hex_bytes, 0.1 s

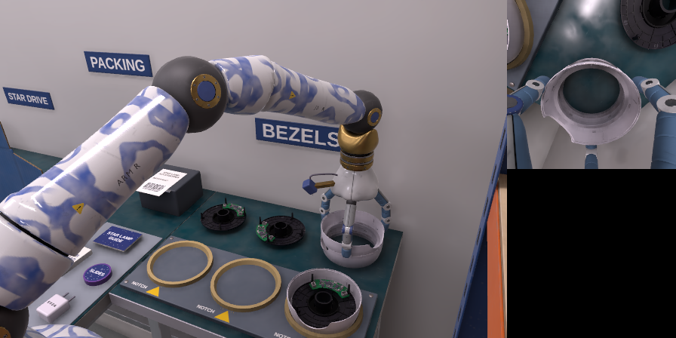R 169 504 671, 0 100 -1, 34 1 94, 118, tips 0 -68 146, 57 33 147, -58 33 147. Base. Camera 557, -3 47 88, 100 6 0

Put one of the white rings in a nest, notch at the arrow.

8037F280B8008008002FF800800800800800800800800800800800800
